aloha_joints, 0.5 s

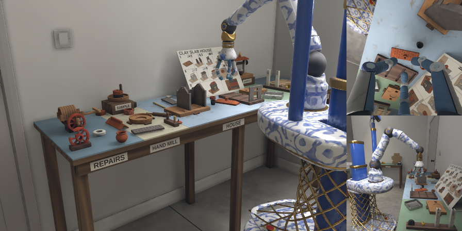R joints -16 21 5 104 -2 54 3, 482 148 148, 2 1 -100, 95 31 3, 36, tips 0 -26 147, 22 13 147, -22 13 147. Torso joints 435. Base. Camera -962 900 442, 91 -29 -29, -31 -95 -3
[-0.272, 0.366, 0.081, 1.815, -0.036, 0.937, 0.055, 0.25, 0.000, -0.026, 0.147, 0.022, 0.013, 0.147, -0.022, 0.013, 0.147, 0.435, 0.000, 0.000, 0.000]

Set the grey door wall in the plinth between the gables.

[-0.059, 0.292, 0.018, 1.956, -0.015, 0.886, -0.226, 0.25, 0.000, -0.026, 0.147, 0.023, 0.013, 0.147, -0.023, 0.013, 0.147, 0.435, 0.000, 0.000, 0.000]
